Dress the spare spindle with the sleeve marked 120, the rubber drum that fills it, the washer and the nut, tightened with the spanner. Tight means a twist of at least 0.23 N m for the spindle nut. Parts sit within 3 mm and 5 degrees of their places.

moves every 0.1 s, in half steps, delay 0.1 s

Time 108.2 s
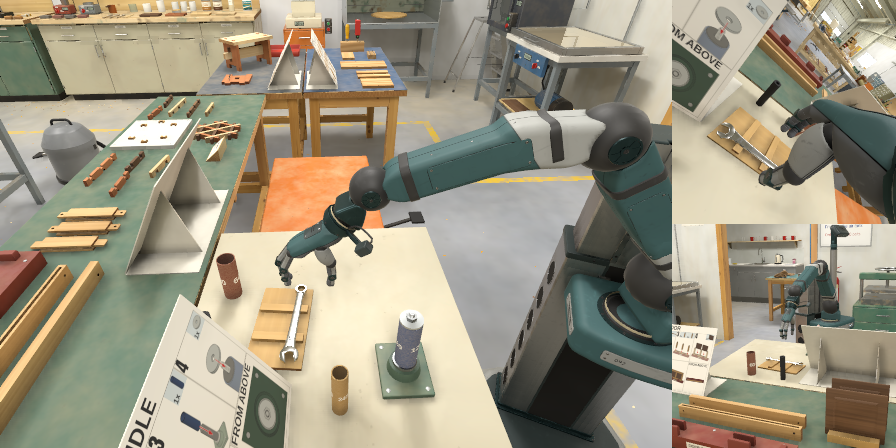C536 R486634388499600500400499509070t515505624i521589625m504589625e600557381

hold
hold
hold
hold
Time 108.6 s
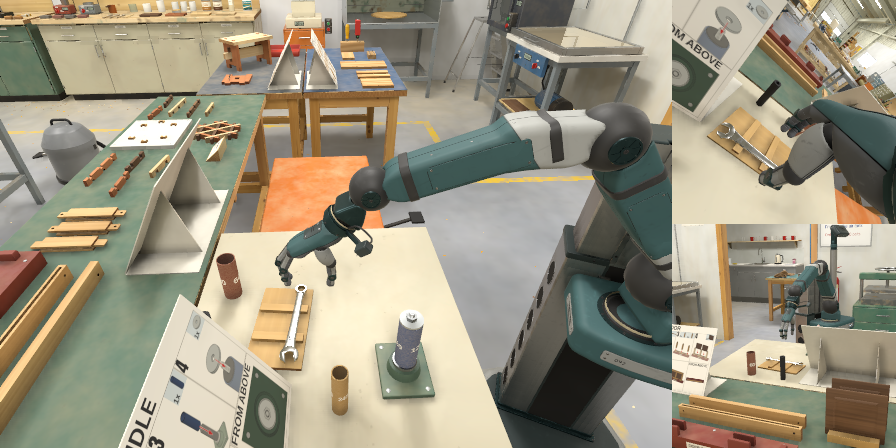C536 R486634388499600500400499509070t515505624i521589625m504589625e600557381

hold
hold
hold
hold
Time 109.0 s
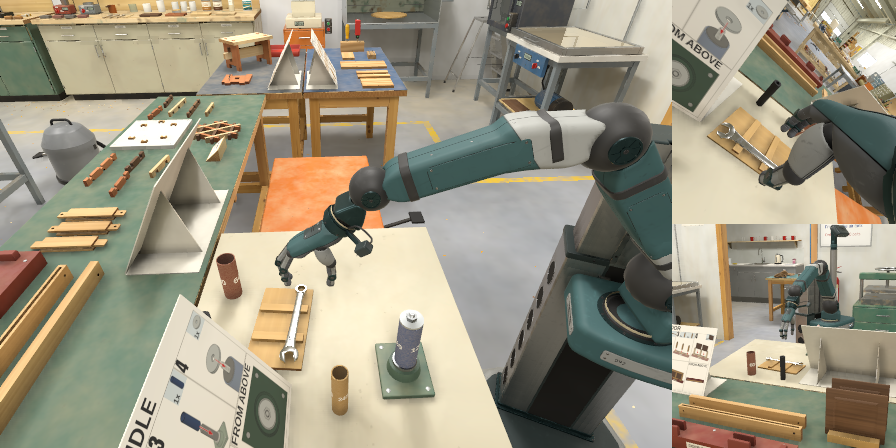C536 R486634388499600500400499509070t515505624i521589625m504589625e600557381

done
